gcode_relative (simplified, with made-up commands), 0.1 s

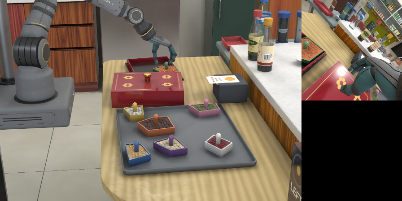R 524 231 128, 3 0 -100, 100 -2 3, 40, tips 13 13 105, 20 65 106, 6 66 106. Base. Camera 344 -1631 745, 6 92 -39, 100 -7 -1

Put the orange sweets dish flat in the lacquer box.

G91 G1 X-3.4 Y-20.1 Z0.0 A0.1 B0.2 C-6.2 S40.2
